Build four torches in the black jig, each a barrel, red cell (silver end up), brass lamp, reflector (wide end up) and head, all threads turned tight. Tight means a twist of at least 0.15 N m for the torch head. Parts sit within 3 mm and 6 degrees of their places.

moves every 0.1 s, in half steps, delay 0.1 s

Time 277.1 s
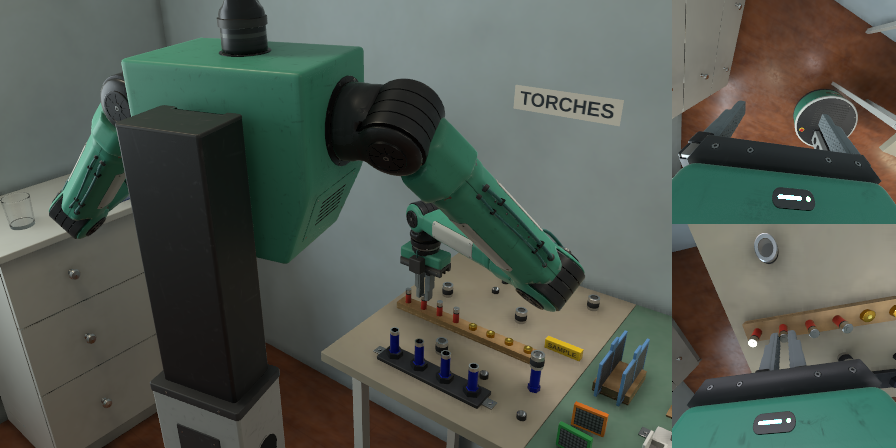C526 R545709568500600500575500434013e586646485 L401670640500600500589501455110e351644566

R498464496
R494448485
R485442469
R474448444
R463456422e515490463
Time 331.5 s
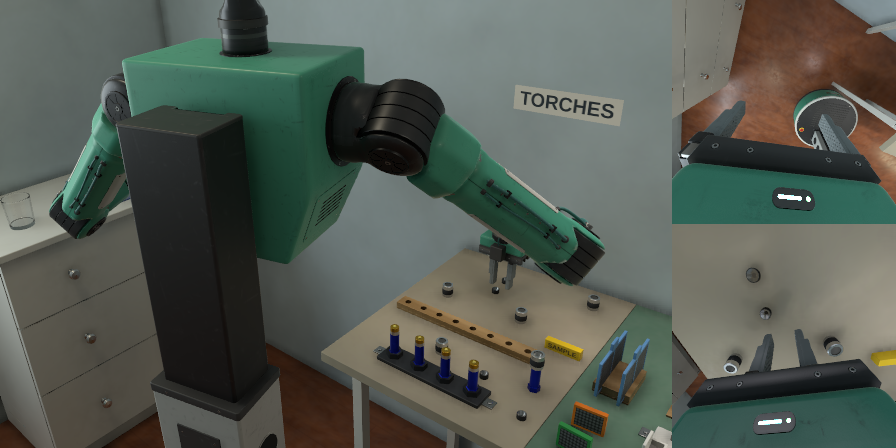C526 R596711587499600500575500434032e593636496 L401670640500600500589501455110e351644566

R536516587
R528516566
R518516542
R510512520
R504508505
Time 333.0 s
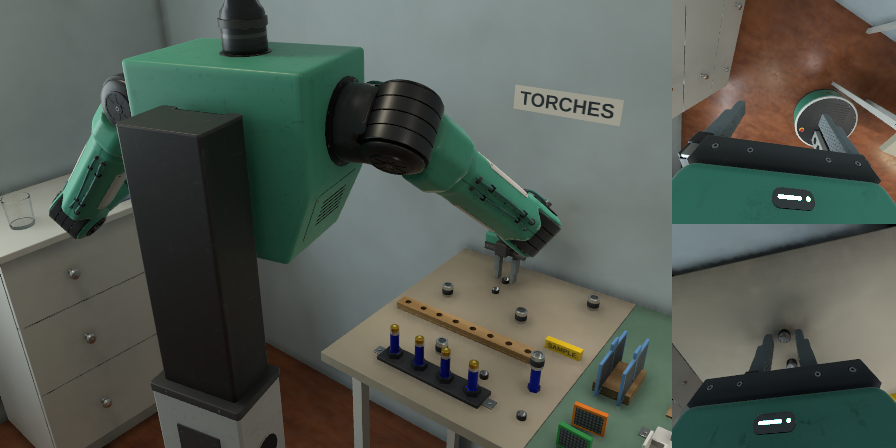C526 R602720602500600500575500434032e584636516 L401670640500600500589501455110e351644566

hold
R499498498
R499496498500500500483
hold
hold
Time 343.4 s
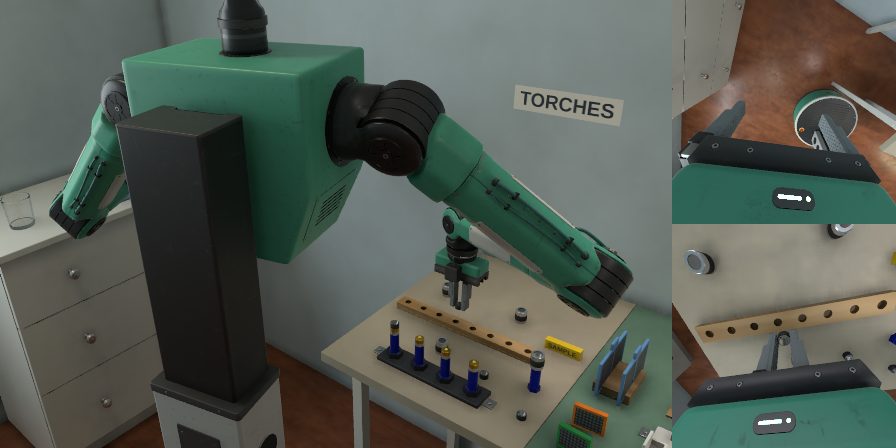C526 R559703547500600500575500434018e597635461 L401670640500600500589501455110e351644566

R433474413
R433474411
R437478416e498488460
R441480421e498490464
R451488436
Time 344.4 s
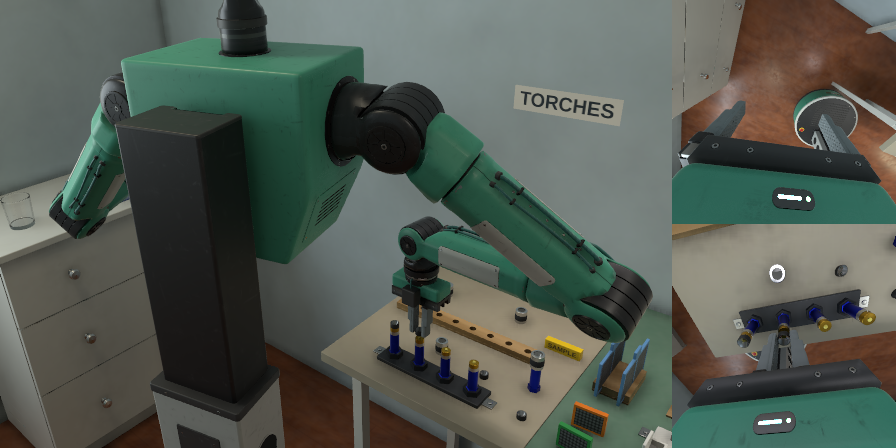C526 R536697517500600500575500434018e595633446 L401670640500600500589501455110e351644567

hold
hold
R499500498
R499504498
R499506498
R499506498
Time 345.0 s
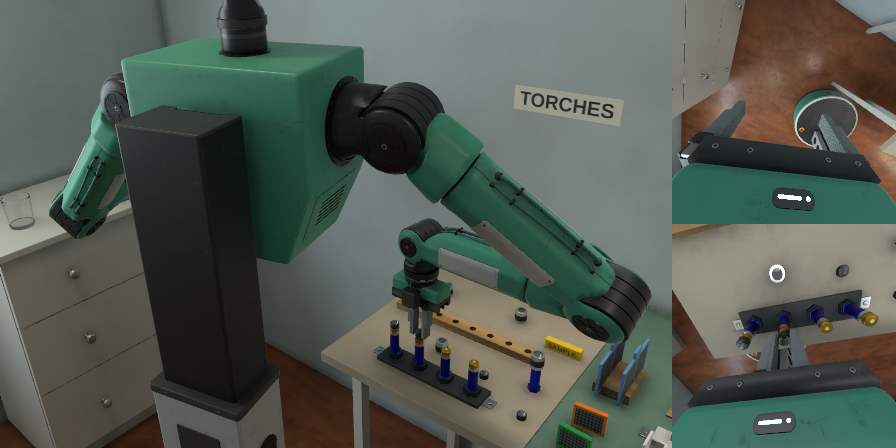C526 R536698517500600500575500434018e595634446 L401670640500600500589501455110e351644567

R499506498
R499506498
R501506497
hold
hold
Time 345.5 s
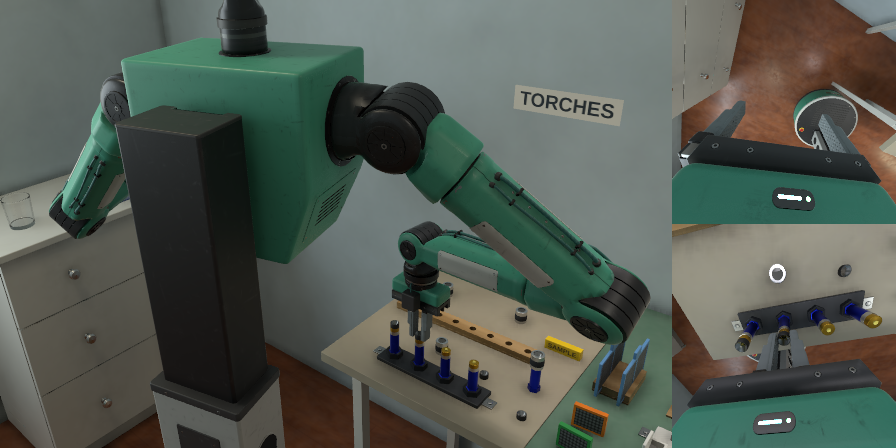C526 R536699517500600500575500434018e595634446 L401670640500600500589501455110e351644567

R499500498
hold
hold
R501500497
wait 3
R501500497500500500514
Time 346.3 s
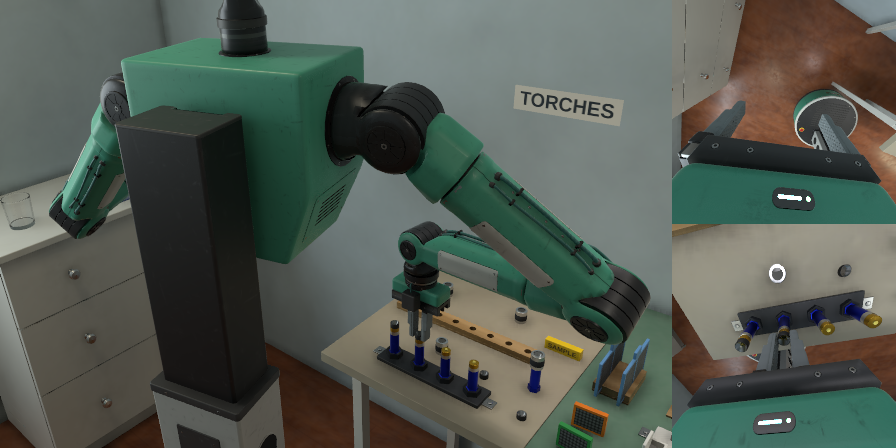C526 R536699517500600500575500434018e595634446 L401670640500600500589501455110e351644567

hold
hold
R499498498
R499492498
R503478497
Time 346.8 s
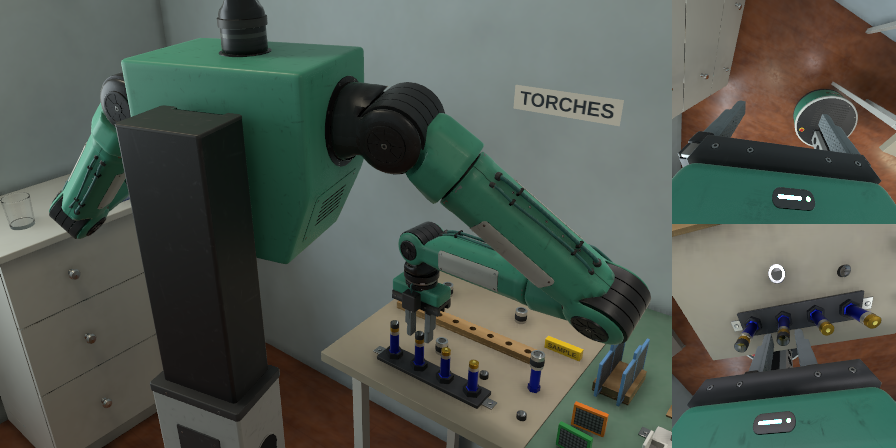C526 R536699517500600500575500434032e595634446 L401670640500600500589501455110e351644567

R521470493
R551476487
R581490481
R599504478
R601522477
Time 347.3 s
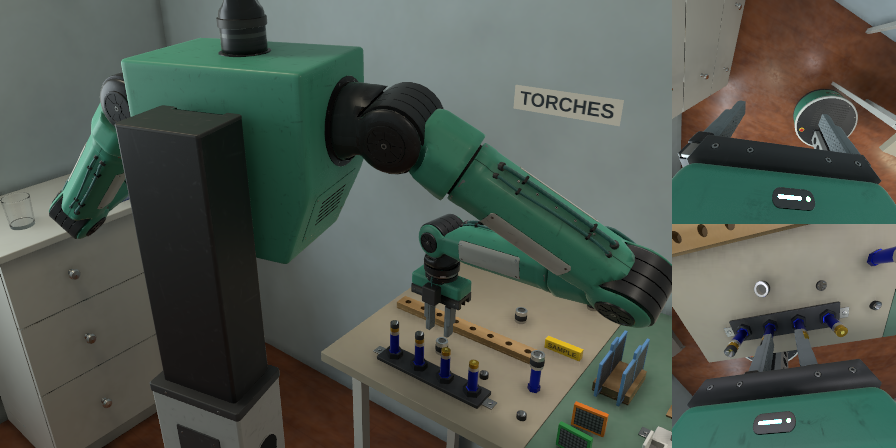C526 R551695514500600500575500434032e603619440 L401670640500600500589501455110e351644567

R595540478
R579558482
R556572488502500499500
R531574491
R511556495
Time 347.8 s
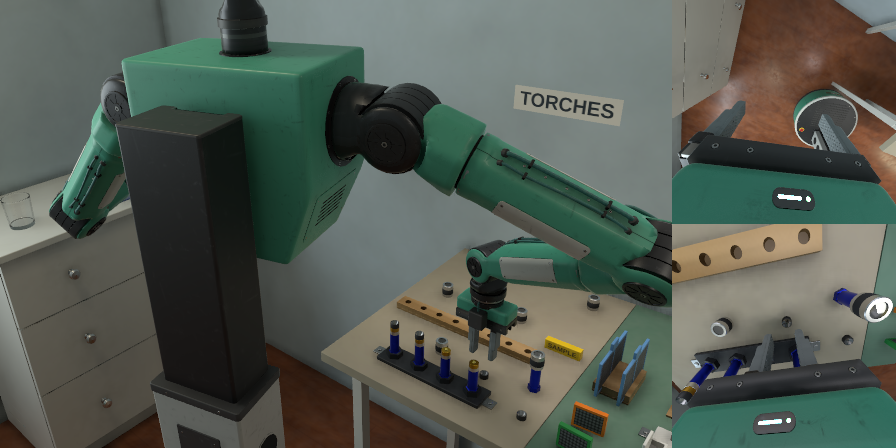C526 R568709510500600500575500434032e605611436 L401670640500600500589501455110e351644566

R501534497
R499518498
R499508498
R499502498
hold
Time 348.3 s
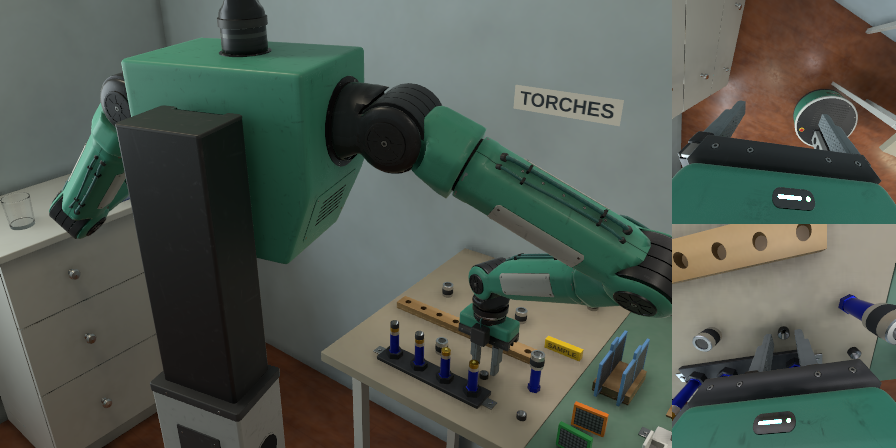C526 R569716510500600500575500434032e603616436 L401670640500600500589501455110e351644567

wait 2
R499508498
R499518498
R497522499
R499518498
hold
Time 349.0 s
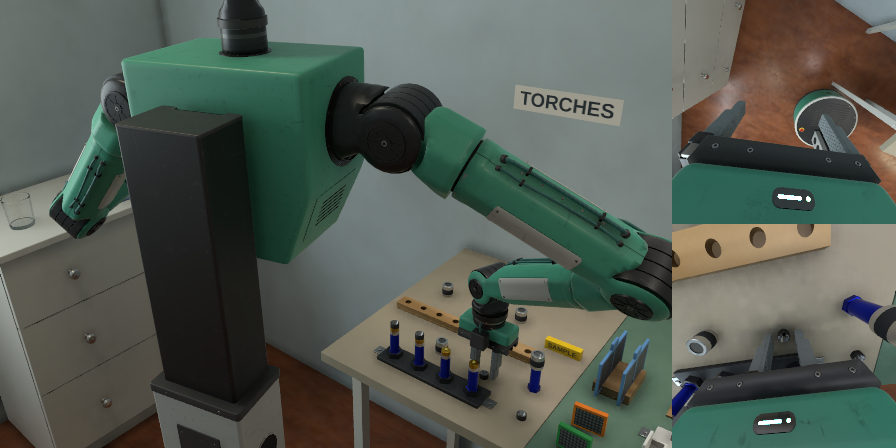C526 R569719510500600500575500434032e602618436 L401670640500600500589501455110e351644567

hold
hold
R500498500500500500483
hold
hold
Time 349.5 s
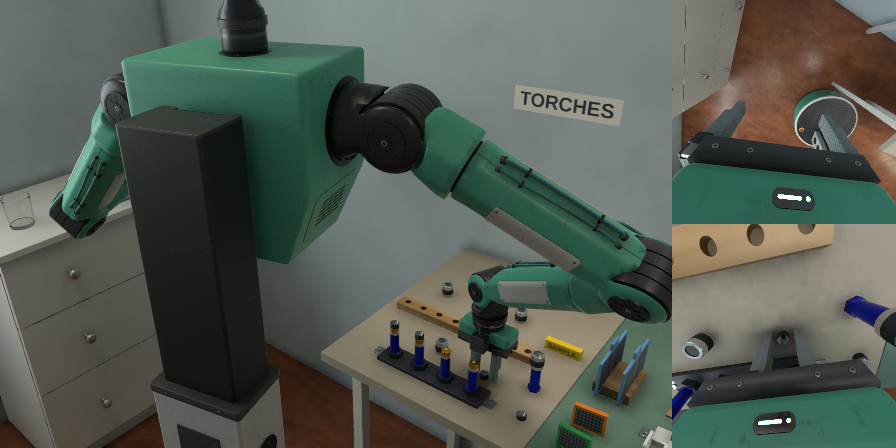C526 R569720510500600500575500434020e602618436 L401670640500600500589501455110e351644567

hold
R497490499
R497472499
R495446498
R487420495
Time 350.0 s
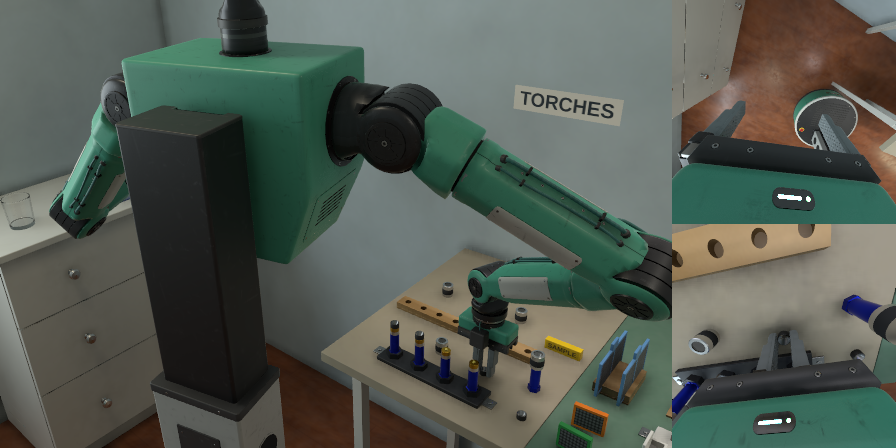C526 R569715510500600500575500434018e603615436 L401670640500600500589501455110e351644567

R466412492e520458496
R443416489
R427436487
R420456486
R432480487
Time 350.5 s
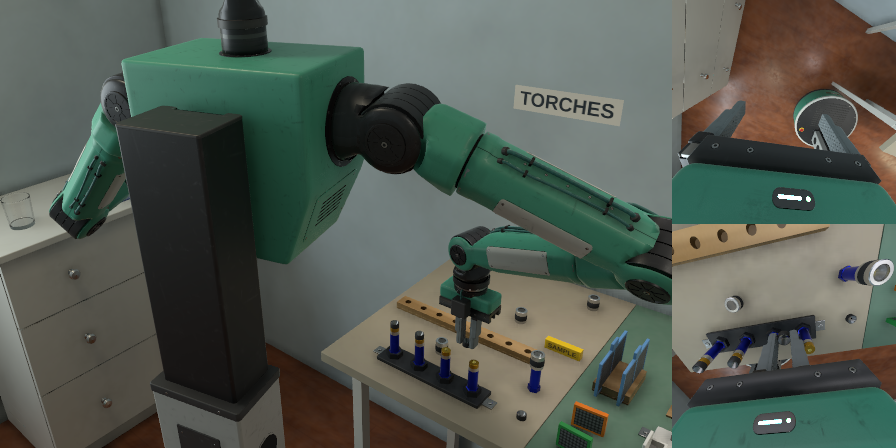C526 R554696507500600500575500434018e605612435 L401670640500600500589501455110e351644567

R455498491
R476508495
R490510496
hold
hold
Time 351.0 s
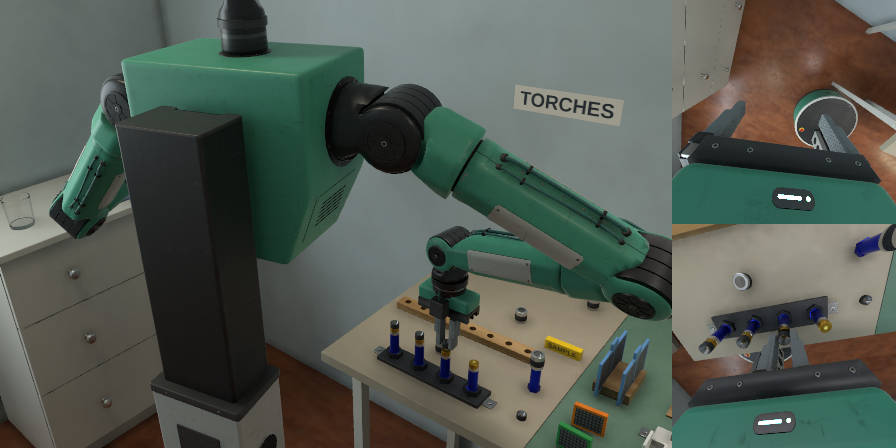C526 R548697506500600500575500434018e602617436 L401670640500600500589501455110e351644567

hold
R499502498
R499506498
R498508496
R499506498
R499506498
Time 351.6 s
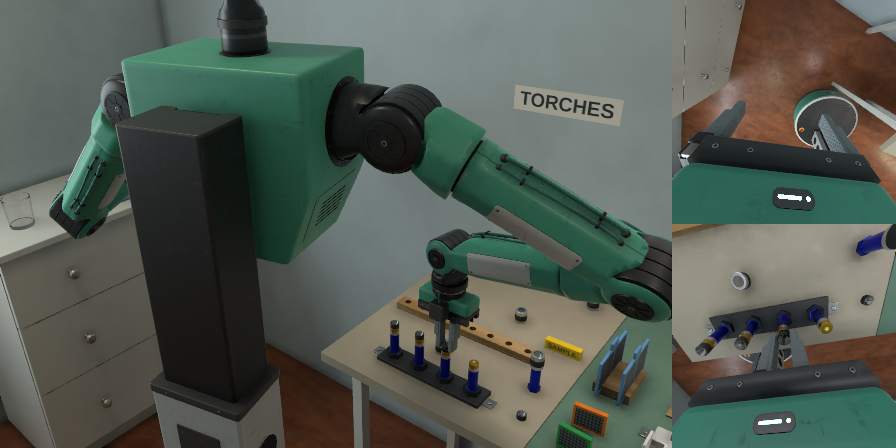C526 R548699506500600500575500434018e602617436 L401670640500600500589501455110e351644567

R499506498
R499506498
R499498498
hold
hold
hold
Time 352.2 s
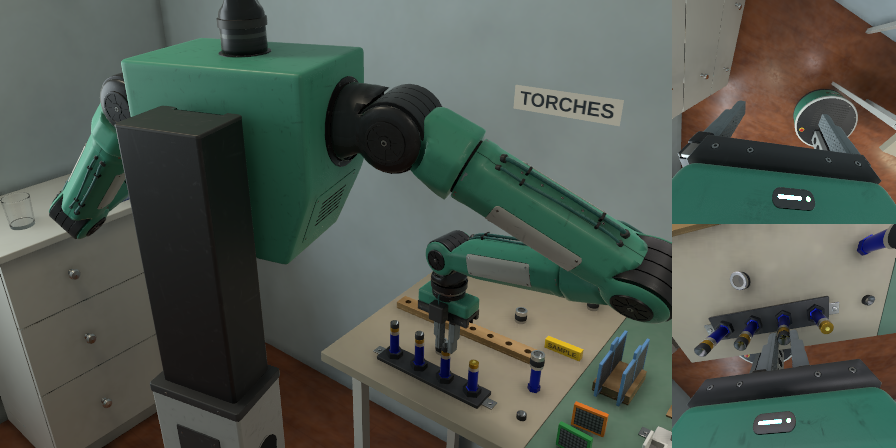C526 R548699506500600500575500434018e602618435 L401670640500600500589501455110e351644567

hold
hold
R501500497500500500514
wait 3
R499494498500496500500
R501480497500480500500
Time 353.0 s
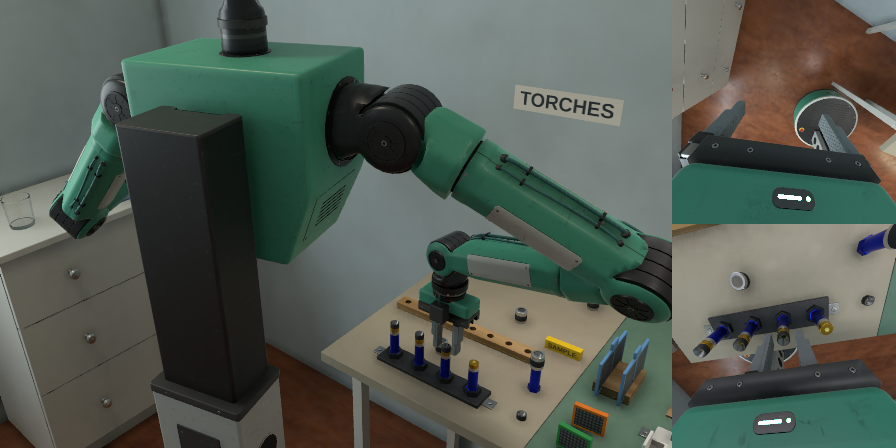C526 R548699506500600500575500434032e602617435 L401670640500600500589501455110e351644567

R510468492500462500500
R529466475500444500500
R551476457500434500500
R569492441500430500500
R578506433502430499500
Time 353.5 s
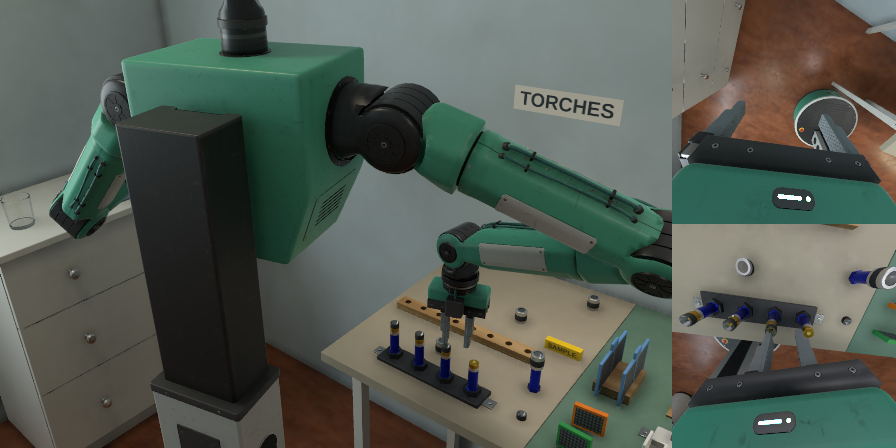C526 R556693500500600500596500473032e609598432 L401670640500600500589501455110e351644567

R580516432500428500500
R579528435500428500500
R571544442500428500500
R561558449500428500500
R543570463500430500500
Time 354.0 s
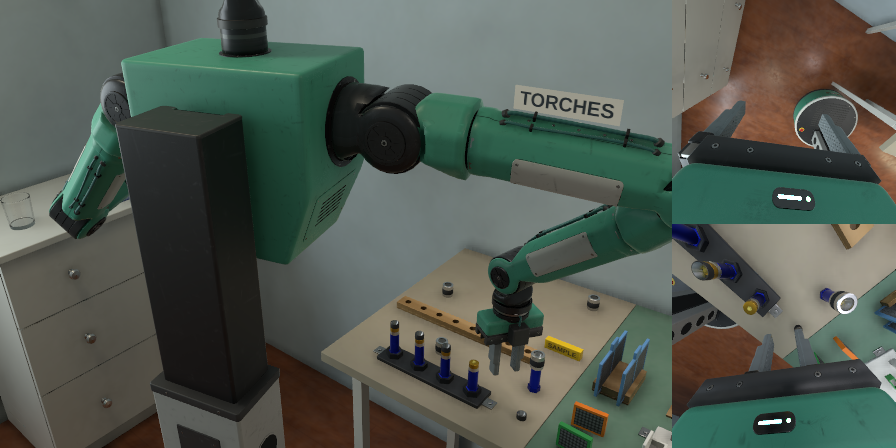C526 R576701484500600500593500536032e610580428 L401670640500600500589501455110e351644567

R527572476500432500500
R512556488502442499500
R502536495501458497500
R499518498499478498500
R498508501
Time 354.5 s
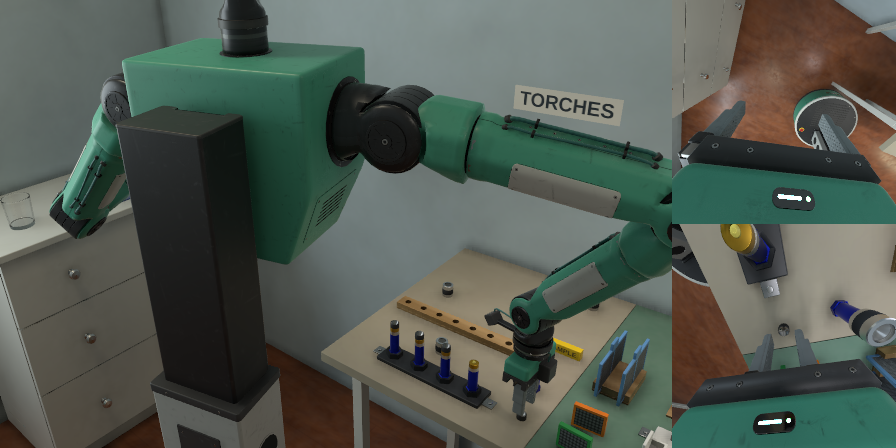C526 R581715479500600500566500575032e610587428 L401670640500600500589501455110e351644567

R500502500
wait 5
R497498499
hold
R497498499
hold
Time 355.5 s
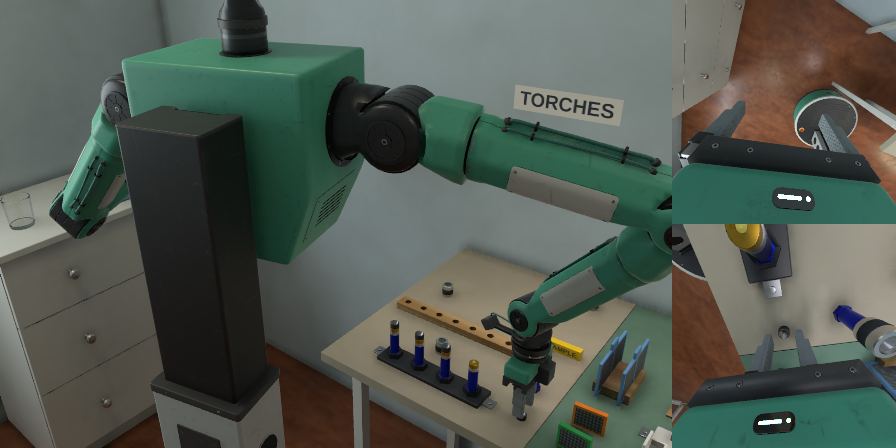C526 R581716479500600500564500577032e609589429 L401670640500600500589501455110e351644567

hold
R497510499
R497520499
R499522498
R499516498502500499483
R499510498
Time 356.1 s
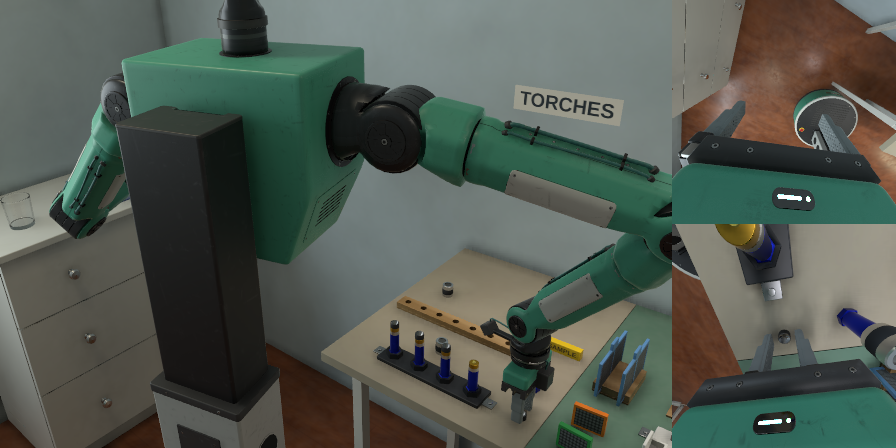C526 R581720479500600500564500577031e609592429 L401670640500600500589501455110e351644567

R499504498500500500500
R499500498
R499496498500504500500
R497478499500526500500
R496454502500550500500
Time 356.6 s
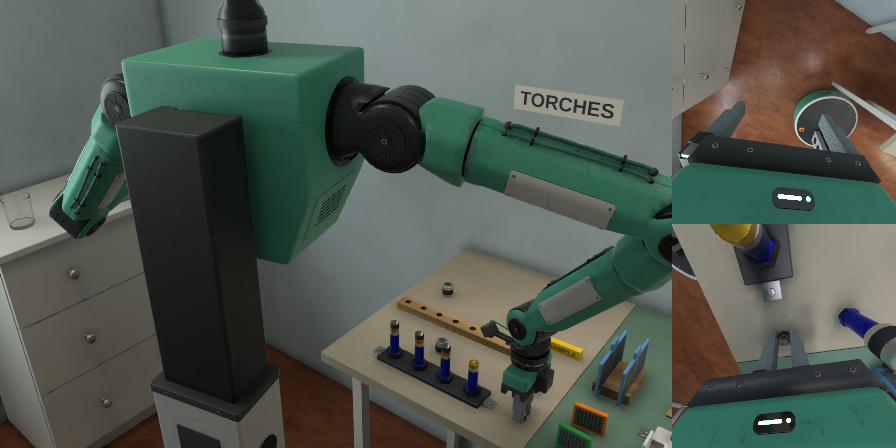C526 R581720479500600500566500575018e609592429 L401670640500600500589501455110e351644567

R487424510500578500500
R472404520500596500500
R450408536500604500500
R432426550500604500500
R424450558501606502500
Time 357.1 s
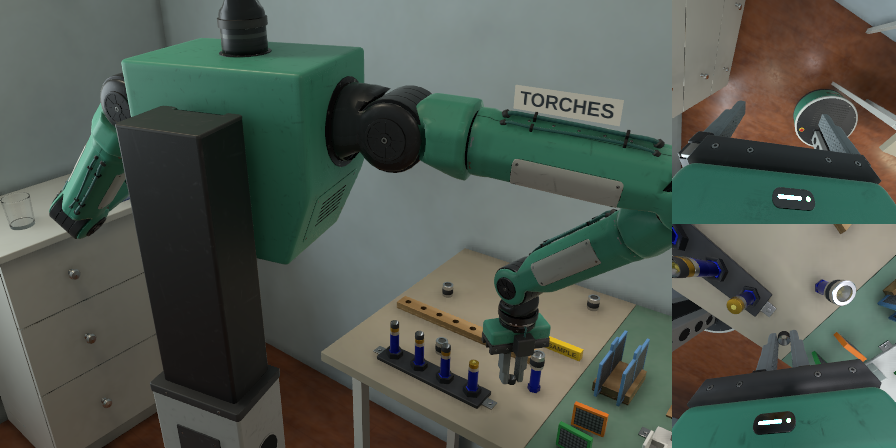C526 R571698487501600500600499499018e610583428 L401670640500600500589501455110e351644567

R428470556501604502500
R449494539501588502500
R470512521500568500500
R487516505500540500500
R496510500
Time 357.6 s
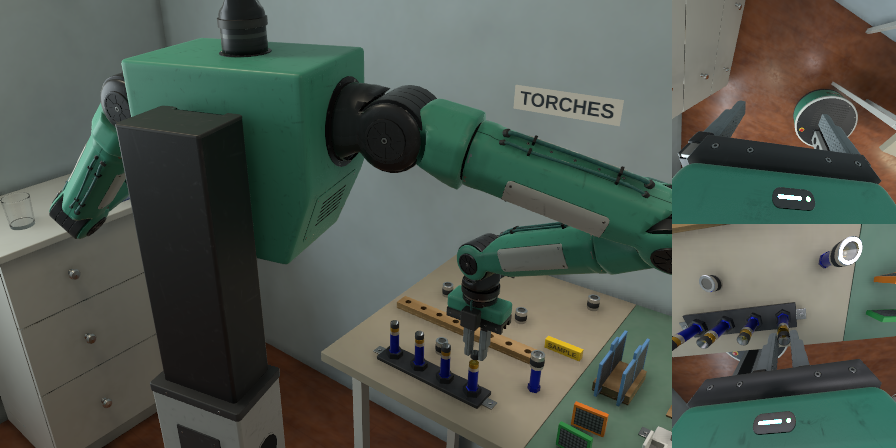C526 R560696496500600500577500436018e608596430 L401670640500600500589501455110e351644567

R500504500
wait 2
R499498498500500500500
hold
R501502497
R501504497
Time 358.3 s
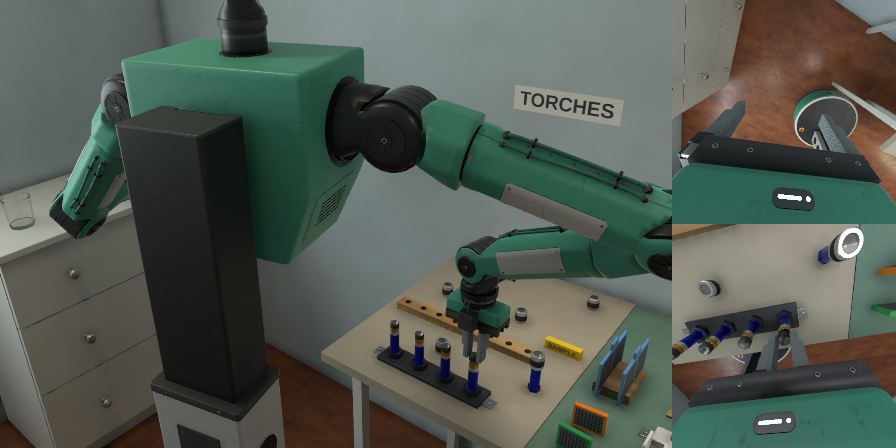C526 R560697496500600500575500434018e608598430 L401670640500600500589501455110e351644567

R499506498
R499506498
R499506498
R499506498
hold
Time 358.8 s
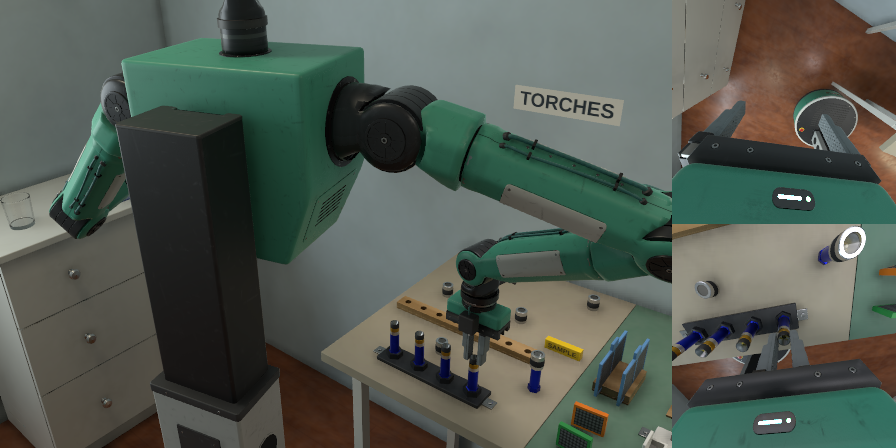C526 R560699496500600500575500434018e607599430 L401670640500600500589501455110e351644567

R499498498
hold
hold
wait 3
R499500498500500500523
hold
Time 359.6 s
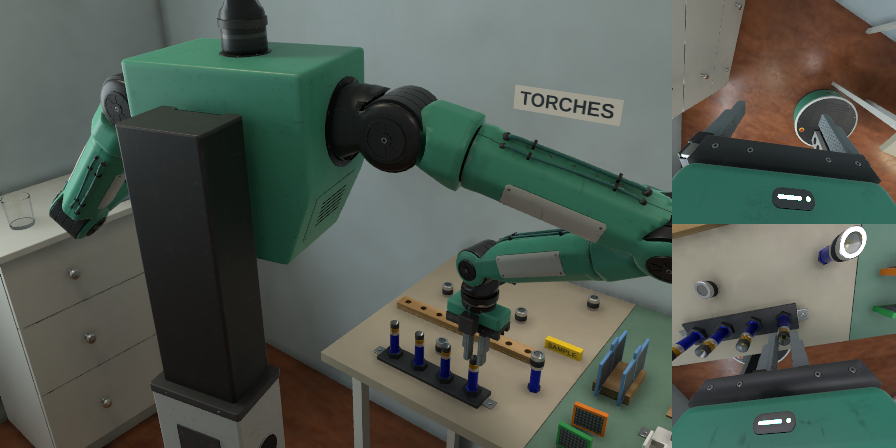C526 R560699496500600500575500434026e607599430 L401670640500600500589501455110e351644567

hold
hold
R500496500500498500500
R501486502500490500500
R506478510500480500500
R520486533500470500500
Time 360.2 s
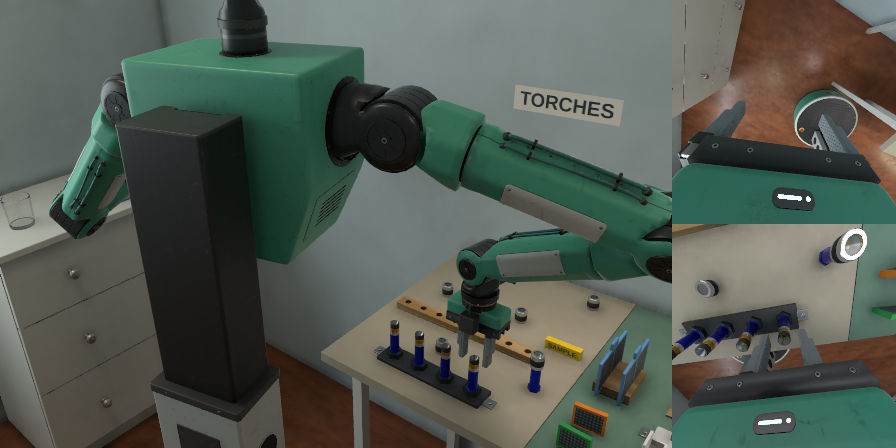C526 R560697496500600500578500438041e608598430 L401670640500600500589501455110e351644567

R537498556500464500500
R549508575500462500500
R554512583500460500500
R555516585502460499500
R555516585502460499500
